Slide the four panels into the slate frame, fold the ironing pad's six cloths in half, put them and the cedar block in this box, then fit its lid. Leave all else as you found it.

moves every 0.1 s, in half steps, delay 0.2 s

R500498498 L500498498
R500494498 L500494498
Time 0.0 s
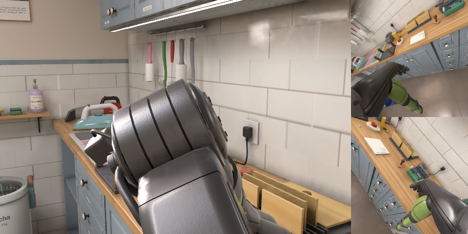C510 R513561329500600501565499576096t515488623i521606624m504606625r487607622l472604602e512553246 L407560376501600499435500424096t515512623i521394624m504394625r487393622l472396602e325550365

R500486498e500490500 L500486498e500488500
R499476496e502478498 L499476496e500478500
R499466496e502466498 L499466496e498468500
R500458498e500460500 L500458498e500460500
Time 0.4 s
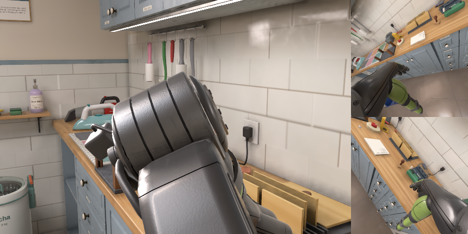C510 R513557329500600501565499576096t515488623i521606624m504606625r487607622l472604602e512550246 L407556376501600499435500424096t515512623i521394624m504394625r487393622l472396602e325548366

R500448498e498454502 L500448498e502454500
R500446498e498454502 L500448498e504454499
R500450498e498456502 L499450496e502456500
R500456498e500458500 L499454496e502458500
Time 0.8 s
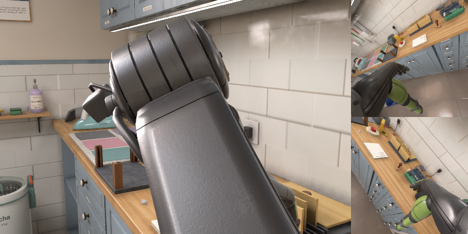C510 R513548329500600501565499576096t515488623i521606624m504606625r487607622l472604602e511540246 L407547376501600499435500424096t515512623i521394624m504394625r487393622l472396602e326538365

R499460496e502460498 L500458498e500460500
R499460496e502460500 L500458498e500460500
R500458498e500460500 L500456498e500458500
R500454498e500458502 L499456496e500458500
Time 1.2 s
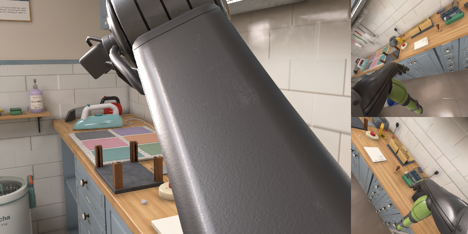C510 R513539329500600501565499576096t515488623i521606624m504606625r487607622l472604602e511531246 L407538376501600499435500424096t515512623i521394624m504394625r487393622l472396602e326529365

R500454498e500458500 L499456496e500458500
R499456496e500458500 L500456498e500458500
R499458496e500460500 L500456498e500460500
R500460498e500462500 L499460496e500462500
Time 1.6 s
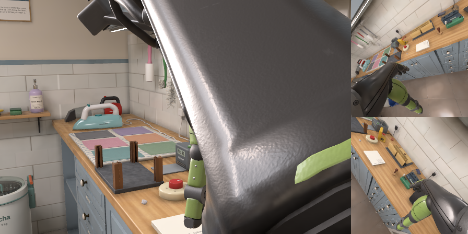C510 R513529329500600501565499576096t515488623i521606624m504606625r487607622l472604602e511522246 L407528376501600499435500424096t515512623i521394624m504394625r487393622l472396602e326520365

R500462498e500464500 L499462496e500464500
R497462496e500464500 L500462498e500464500
R497462496e500464500 L500460498e500464502
R500460498e500462500 L499458496e500462502
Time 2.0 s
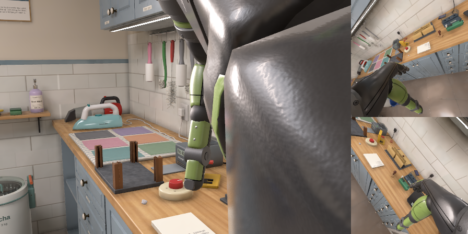C510 R513520329500600501565499576096t515488623i521606624m504606625r487607622l472604602e511514246 L407519376501600499435500424096t515512623i521394624m504394625r487393622l472396602e326512365

R500458498e500460500 L499458496e500460500
R499462496e502464500 L500464498e498462500
R499472496e504470497 L498472498e496466501
R500484498e504480497 L497482496e498480500
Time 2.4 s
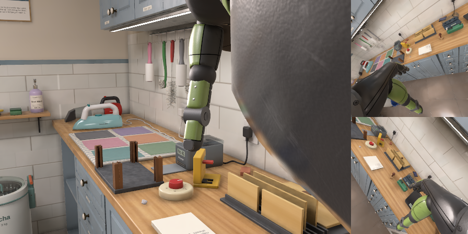C510 R513513329500600501565499576096t515488623i521606624m504606625r487607622l472604602e511505246 L407512376501600499435500424096t515512623i521394624m504394625r487393622l472396602e325503365

R500494498e500494500
R499496496 L500498498
L500496498
hold
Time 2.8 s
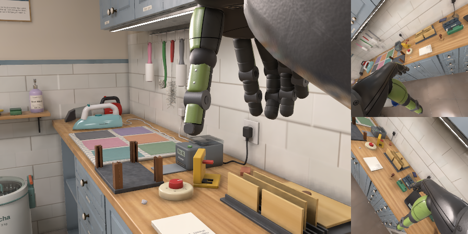C510 R513511329500600501565499576096t515488623i521606624m504606625r487607622l472604602e512503246 L407510376501600499435500424096t515512623i521394624m504394625r487393622l472396602e325501366

hold
B501501500
B504504498
B508509495
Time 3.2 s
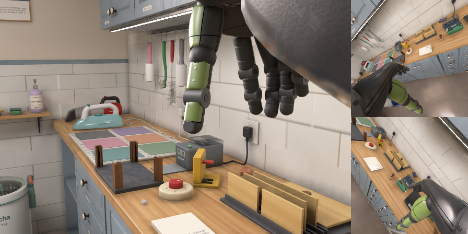C510 R513511329500600501565499576096t515488623i521606624m504606625r487607622l472604602e512503246 L407510376501600499435500424096t515512623i521394624m504394625r487393622l472396602e325501366

B513515492
B519521489
B524526487
B528531484
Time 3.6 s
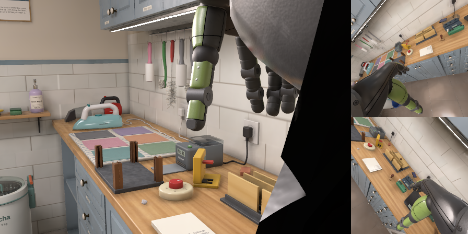C510 R514511335500600501567499574096t515488623i521606624m504606625r487607622l472604602e511503251 L410510385501600500433500426096t515512623i521394624m504394625r487393622l472396602e327501375

B532536482
B535539480
B538542478
B541545476
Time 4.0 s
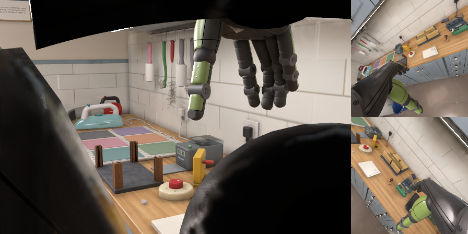C510 R516511350500600501571499570096t515488623i521606624m504606625r487607622l472604602e508503265 L414510406501600499429500429096t515512623i521394624m504394625r487393622l472396602e331501399

B544548475
B546550474
B548552473
B549553472
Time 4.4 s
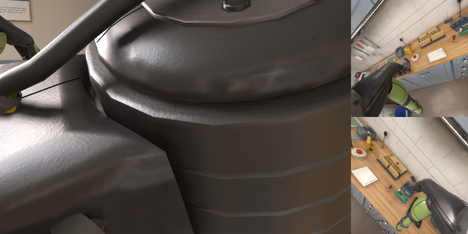C510 R519511366501600501576499565096t515488623i521606624m504606625r487607622l472604602e505503284 L422510429501600499425500434096t515512623i521394624m504394625r487393622l472396602e339501431

B548552473
B548552473
B547551473
B545549474
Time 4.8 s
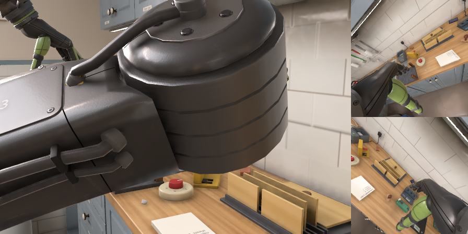C510 R526511389501600500582499558096t515488623i521606624m504606625r487607622l472604602e504503306 L435510461501600499419500442096t515512623i521394624m504394625r487393622l472396602e351501466

B544547475
B542545476
B538542478
B534538481
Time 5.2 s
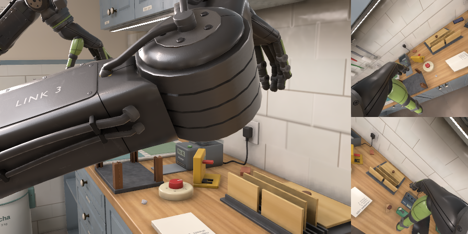C510 R533511406501600500586499551096t515488623i521606624m504606625r487607622l472604602e505503325 L447510485500600499414500448096t515512623i521394624m504394625r487393622l472396602e364501497

B531534483
B527530485
B522525487
B517519490
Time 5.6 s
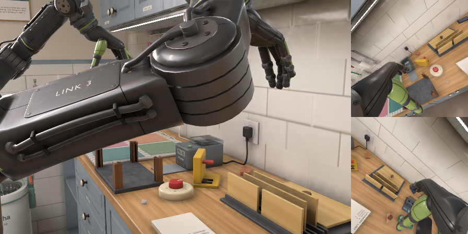C510 R538511418501600500588499547096t515488623i521606624m504606625r487607622l472604602e506503339 L457510501500600499412500453096t515512623i521394624m504394625r487393622l472396602e375500518

B513514492
B508509495
hold
hold
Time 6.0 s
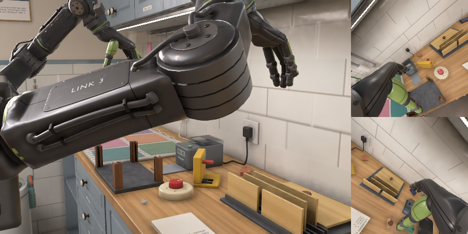C510 R540511422501600500589499545096t515488623i521606624m504606625r487607622l472604602e507503345 L461510506500600499411500454096t515512623i521394624m504394625r487393622l472396602e381500527

hold
hold
hold
hold
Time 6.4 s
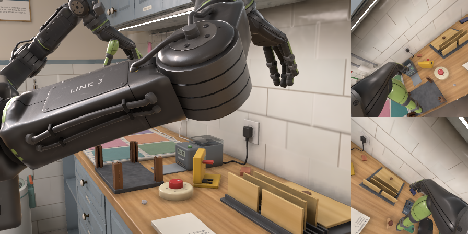C510 R540511421501600501589499545096t515488623i521606624m504606625r487607622l472604602e507503345 L460510505501600499411500454096t515512623i521394624m504394625r487393622l472396602e381501527

hold
hold
hold
R498498488 L507502493t500498500i500501500r500502500l500501501
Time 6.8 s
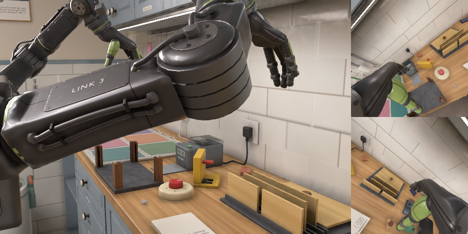C510 R540511422501600500589499545096t515488623i521606624m504606625r487607622l472604602e507503345 L461510506500600499411500454096t515512623i521394624m504394625r487393622l472396602e381501527

R499500482 L519508491t500491502i500504501m500503500r500505500l500503502
R500502472500502500500 L533514489t500494502i500506502m500504500
R500504462 L544518485t500484503i500512502m500508500r500507500l500506503
R502504449500504500500 L553524479t500497500i500505500m500504500r500504500l500503501
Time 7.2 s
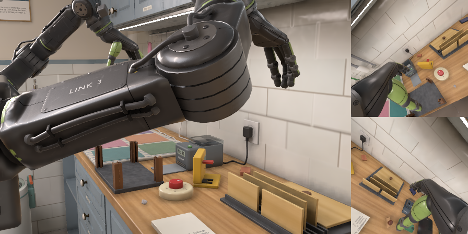C510 R540511417501600500590499544096t515488623i521606624m504606625r487607622l472604602e507503342 L466512505500600499411500454092t515505625i521400626m504397625r488398622l472399604e384500527

R501504441500504500500 L563526476502502500500t500495499i500506499m500510500r500505500l501507503
R500504439500504502500 L567528475t500503498i500500499m500505500r500505500
R501504441500504502500 L565530475t500495499i500507500m500509500r500510500l500508503
R501504441500504500500 L565530477t500497500i500504500m500505500r500505500l500506502
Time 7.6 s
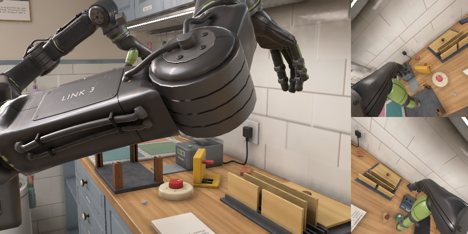C510 R541513407500600500591499542096t515488623i521606624m504606625r487607622l472604602e506506333 L478518500500600500411500455077t515499625i521407626m504406625r488404622l473405607e395499526

R499504443500504500500 L563530478t500495500i500504500m500505500r500505500l500507501e556494483
R499504443498504500500 L561532474502502500500t500496500i500503500m500505500r500505500
R499504441498504500500 L558534471t500496500i500504500m500505500r500505500l500503500
R499504441500504500500 L557536467500500498500t500496500i500504500m500505500r500505500
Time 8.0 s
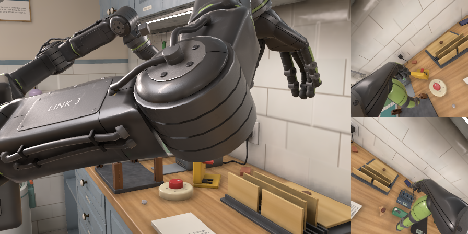C510 R541514393500600500592500539096t515488623i521606624m504606625r487607622l472604602e503509323 L494526495499600500410499456065t515493624i521413626m504414625r488414622l473415609e407498522

R499504443500504500500 L555538465t500496500i500504500m500505500r500505500l500502500
R499504443 L553538463t500496500i500504500l500502500
R497504444500504500500 L553538463t500496500i500504500m500504500r500503500l500503500
R495506444500506500500 L553538465t500499500i500501500m500501500r500502500e554508469
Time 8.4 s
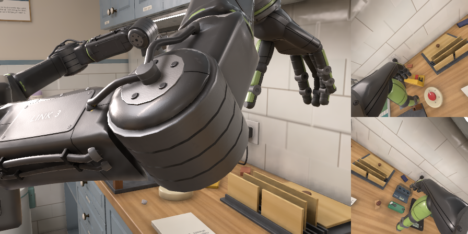C510 R542516380500600500593499537096t515488623i521606624m504606625r487607622l472604602e499512314 L507535487500600500410500455055t515489624i521418626m504419625r488419622l473417609e419500518

R492510447500506500500 L553538465t500489499i500506499m500504499r500503500l500503500e552508467
R488516449500506500500 L553536465t500496500i500504500m500502500
R484518450498508500500 L553536465t500489499i500506500m500504500r500503500l500503500
R484518450498508500500 L554538467t499500500i500501500m500502500
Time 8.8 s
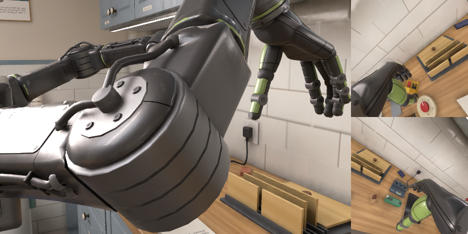C510 R541519369501600501595499533096t515488623i521606624m504606625r487607622l472604602e493515304 L518543480500600500410500455043t515481624i521423625m504423625r488422622l473420609e431502510

R484518452500508500500 L552538467t500492499i500505499m500502500r500503500l500503500
R482520452500508500500 L551538466t500502500i500501500m500499500
R482520452500510500500 L551538466t500496500i500503500m500501500r500503500l500502500
R485516456500508500500 L546532470t500503500i500500501m500502500
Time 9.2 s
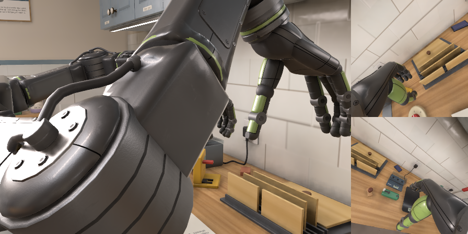C510 R538524358501600500596499526096t515488623i521606624m504606625r487607622l472604602e485519296 L531552472499600500411499455035t515476624i521427625m504425625r488425622l472423609e442507501

R488512463500506500500 L539526476t500496500i500502500m500502500l500501500e532514458
R490508475500504500500 L528518483t500502500i500499500m500502500
R491506483 L517510489
R493502493498502500500 L506506497i500499500
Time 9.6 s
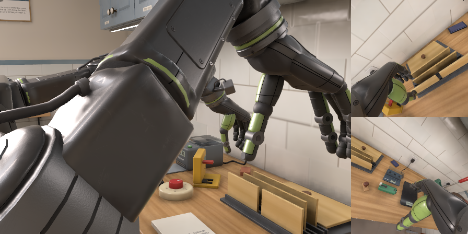C510 R535527349501600501598499521096t515488623i521606624m504606625r487607622l472604602e479522290 L540558466500600500411500455034t515477624i521428625m504427625r488427622l472425609e449511493

hold
R496496503500500500500
hold
hold
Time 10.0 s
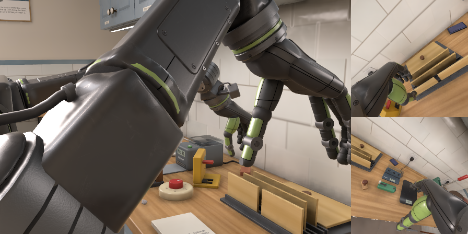C510 R535528349500600500598500521096t515488623i521606624m504606625r487607622l472604602e478522290 L541559466500600500411500455036t515478624i521427625m504428625r488427622l472425609e450512492

hold
R496496501 L496496501
R494496501 L494494501
hold
hold
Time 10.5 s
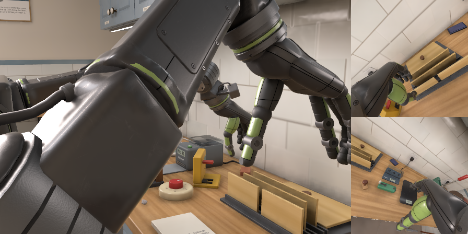C510 R535527349500600500598500521096t515488623i521606624m504606625r487607622l472604602e478522290 L541559465500600500411500455036t515478624i521427625m504428625r488427622l472425609e450511492

hold
L498502500t500491500i500511500m500510500r500511500l500511500
L500508500t500496500i500503500m500501500r500506500l500506500
L502514502t501482496i500510498m500504499r500505500l500505500
L503520504t500498501i500505500m500505500r500504500l500504500
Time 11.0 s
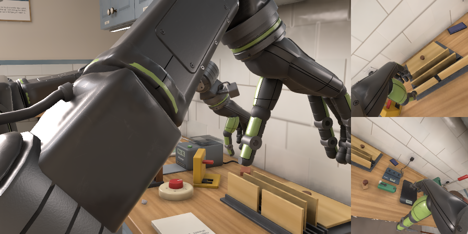C510 R535527349500600500598500521096t515488623i521606624m504606625r487607622l472604602e478522290 L541559465500600500411500455026t515474624i521433626m504433625r488433622l472431609e450512492

L503526506t500500501i500504500m500504500
L503530504t499503502m500504501r500502500
L502532502t501488496i500507498m500503499
L500532502t500499500i500499500m499500500
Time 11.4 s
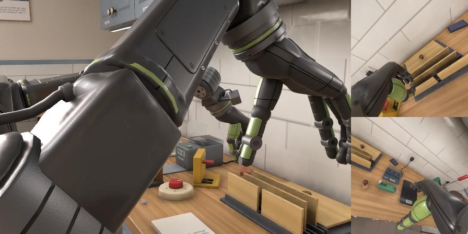C510 R535527349500600500598500521096t515488623i521606624m504606625r487607622l472604602e478522290 L542564466500600500411500455017t515469624i521438625m504436625r488438622l472436609e451515491

R496496501 L498528502i500498501m500501500
L498522502m500500501
L498514502
L496510501
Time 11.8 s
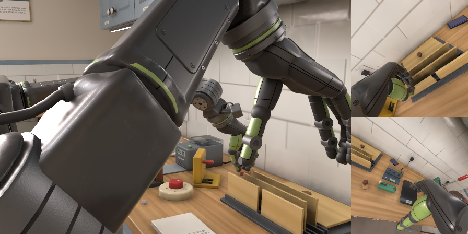C510 R535527349500600500598500521096t515488623i521606624m504606625r487607622l472604602e478522290 L543572466500600500411500455014t515467624i521438625m504438625r488437622l472436609e451519491

L496506501
hold
hold
hold
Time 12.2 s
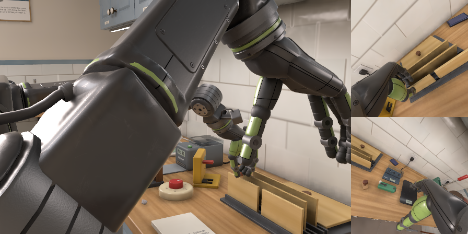C510 R535527349500600500598500521096t515488623i521606624m504606625r487607622l472604602e478522290 L543574466500600500411500455015t515468624i521438626m504438626r488437622l472436609e451520491

hold
L496498501
L496502501e505494493
L498506502500498500500e503500493
L498506500e501506496
L498508500e503508495
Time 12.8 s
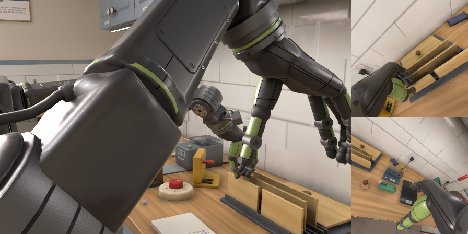C510 R535527349500600500598500521096t515488623i521606624m504606625r487607622l472604602e478522290 L543575466500600500411500455015t515468624i521438626m504438626r488437622l472436609e452520491

L496510501e505508495
L496508501e505508495
L496508501e505508495
L498508500e503508495
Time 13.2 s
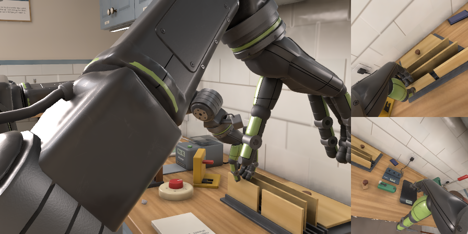C510 R535527349500600500598500521096t515488623i521606624m504606625r487607622l472604602e478522290 L543577466500600500411500454015t515468624i521438626m504438626r488437622l472436609e452521491

L498510500e501504496
L498510502
L496508503
L496508501
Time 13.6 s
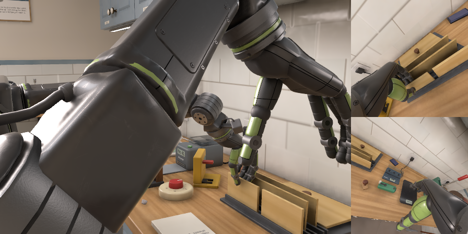C510 R535527349500600500598500521096t515488623i521606624m504606625r487607622l472604602e478522290 L543580466500600500411500454015t515468624i521438626m504438626r488437622l472436609e452522491

L496508501
L498506500
L498504500498498500500
Lm500499500
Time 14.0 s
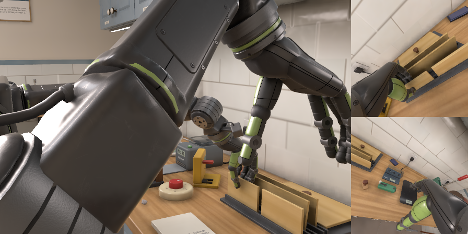C510 R535527349500600500598500521096t515488623i521606624m504606625r487607622l472604602e478522290 L543581466500600500411500454014t515468624i521438626m504439625r488437622l472436609e452523491

R498498502
Lm500498500
hold
Lt500498500i500503500m500500501r500503500l500502500
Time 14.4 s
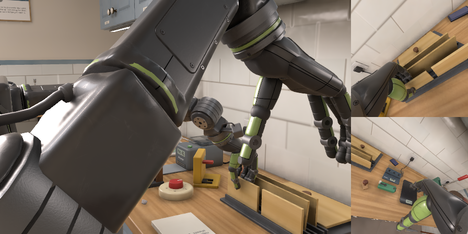C510 R535527349500600500598500521096t515488623i521606624m504606625r487607622l472604602e478522290 L543582466500600500411500454014t515468624i521438626m504440625r488437622l472436609e452523490

Lt500496500i500506500m500503501r500505500l500505500
Lt500496500m500504500r500506500
Lt500496500i500506500m500505500r500506500l501505500
Lt500496500i500506500m500505500r500506500l501505500
L496496501t500499500i500506499m500505500r500505500l500505500
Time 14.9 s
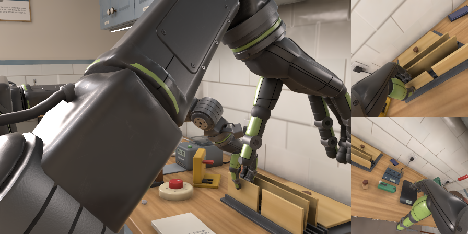C510 R535527349500600500598500521096t515488623i521606624m504606625r487607622l472604602e478522290 L543582466500600500411500454006t515464624i521444626m504443625r488443622l472441609e452524490

Lt501491497i500506498m500502499r500502499l500506500
Lt502477491i499510495m500504497r500503498
Lt504466483i498516492m500506496r500504498
Lt504466482i498517491m501507495r501504498l501502499
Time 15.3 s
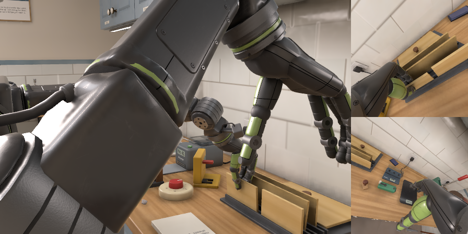C510 R535527349500600500598500521096t515488623i521606624m504606625r487607622l472604602e478522290 L543582466500600499411500454002t515464625i521447626m504446625r487447622l472448609e452523491

Lt505466483i500518492m501508496r501505498l501503499
hold
Lr501504498l500502499
hold
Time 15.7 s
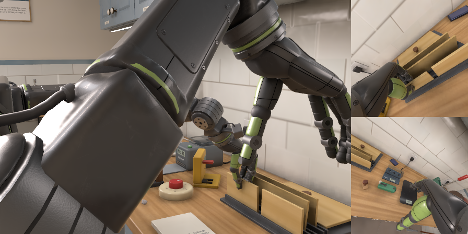C510 R535527349500600500598500521096t515488623i521606624m504606625r487607622l472604602e478522290 L543582466500600499411499454000t516463624i525448625m504447625r487447622l473448609e452523491

hold
L496488501
L496476501
L496460501502500500500
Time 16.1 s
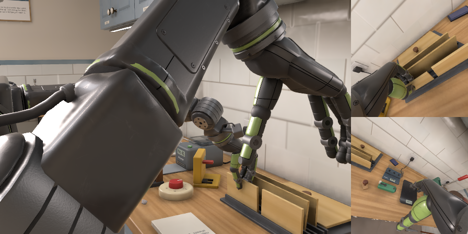C510 R535527349500600500598500521096t515488623i521606624m504606625r487607622l472604602e478522290 L543581466500600499411500454000t516463624i525448626m504447625r488447621l473448609e452523491

L494448501502502500500i495519491l501502500
L490436502500504500500
L486428504500506500500
L481424507500506500500i499522489r500502499l500501500e486460512
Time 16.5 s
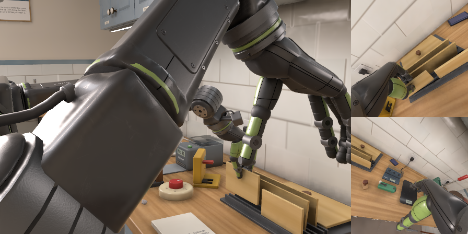C510 R535527349500600500598500521096t515488623i521606624m504606625r487607622l472604602e478522290 L542571466500600500410500455000t516461624i521446626m504447625r488448621l473450609e451518492

L477432508500510500500e482464517
L469448511500516500500e476474528
L462468516500520500500
L457482521500524500500t503469484i500523489r500501500l500501500
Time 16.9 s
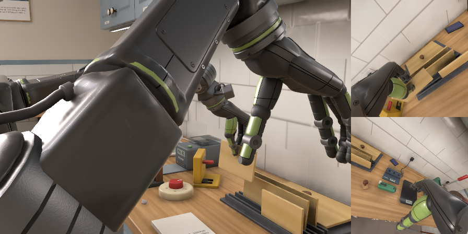C510 R535527349500600500598500521096t515488623i521606624m504606625r487607622l472604602e478522290 L538557468500600501407500463000t516460624i520445626m504447625r488449621l473451609e447511497

L455488523498526500500
L453490524498526500500
L453492524500526500500
L453490522500526500500
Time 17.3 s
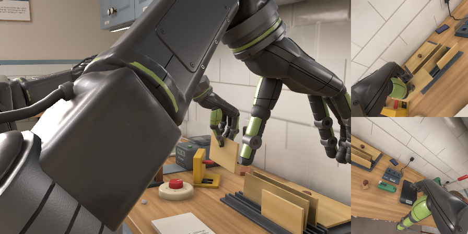C510 R535527349500600500598500521096t515488623i521606624m504606625r487607622l472604602e478522290 L529554473500600500402500481000t516460624i520445626m504447625r488449621l473451609e438511507

L453490522498526500500
L455492523500526500500
L455490523500526500500t502469484
L453490524498526502500e458502527
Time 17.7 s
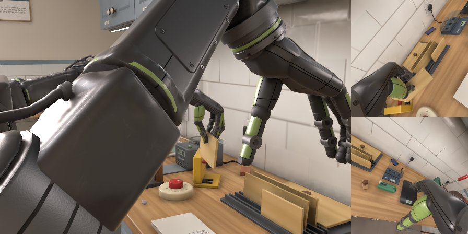C510 R535527349500600500598500521096t515488623i521606624m504606625r487607622l472604602e478522290 L519553477501600500400501501000t516460624i520445626m504447625r488449621l473451609e428513516

L453490524498526502500
L453490522500526500500
L455490521500526500500
L453492524500526500500
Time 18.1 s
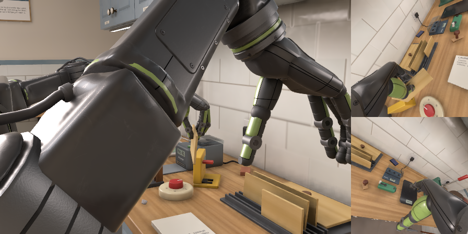C510 R535527349500600500598500521096t515488623i521606624m504606625r487607622l472604602e478522290 L509551483501600500403501523000t516460624i519445626m504447625r488449621l473451609e418514522

L453492524500526500500
L453492524500526502500
L455490523498526502500
L455494523498526500500
